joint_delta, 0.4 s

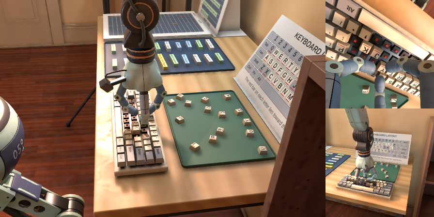R joints 0 17 129 0 24 -95, 342 1 38, 0 0 -100, -8 100 0, 20, tips 0 -17 132, 16 9 133, -16 9 133. Torso joints 211. Base. Camera 325 -637 480, 8 83 -55, 100 -9 1

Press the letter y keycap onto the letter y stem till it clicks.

R492500500497500511487t500505500i492495500m505496500 B500500500
